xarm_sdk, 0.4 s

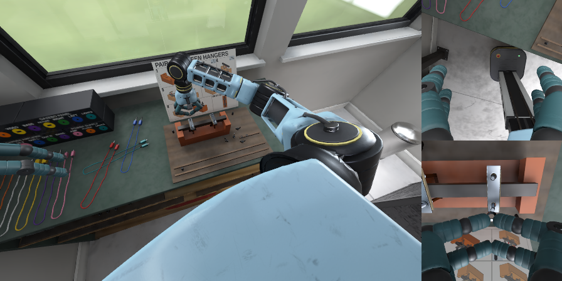R 527 -224 144, -1 0 -100, 32 95 -1, 2, tips 19 -9 109, 19 9 109, -19 6 108, -19 -6 107. L 361 200 379, 0 0 -100, 0 -100 0, 112, tips 19 66 131, 19 -66 131, -19 -66 131, -19 66 131. Base. Head -36 58. Camera 110 -39 631, 42 -31 -85, -59 -81 0
right.set_servo_cartesian([527.3, -224.3, 143.9, -179.7, -0.3, 161.2])
right.set_gripper_position(15)
right.move_thumb(18.5, -9.0, 109.1)
right.move_index(18.6, 9.2, 108.9)
right.move_middle(-18.6, 5.6, 107.7)
right.move_ring(-18.6, -6.3, 107.4)
left.set_servo_cartesian([361.1, 199.8, 379.0, 180.0, 0.1, 0.0])
left.set_gripper_position(850)
left.move_thumb(18.6, 66.1, 131.0)
left.move_index(18.6, -66.1, 131.1)
left.move_middle(-18.6, -66.1, 131.1)
left.move_ring(-18.6, 66.1, 131.0)
base.move(0.0, 0.0, 0.0)
head.move(-36.2, 58.4)

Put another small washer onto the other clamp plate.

right.set_servo_cartesian([530.3, -220.6, 143.8, -180.0, 0.1, 161.2])
right.set_gripper_position(0)
right.move_thumb(18.5, -4.6, 106.3)
right.move_index(18.6, 2.4, 104.2)
right.move_middle(-18.6, 1.7, 104.9)
right.move_ring(-18.6, -2.7, 104.7)
left.set_servo_cartesian([360.4, 199.1, 379.3, 180.0, 0.1, 0.0])
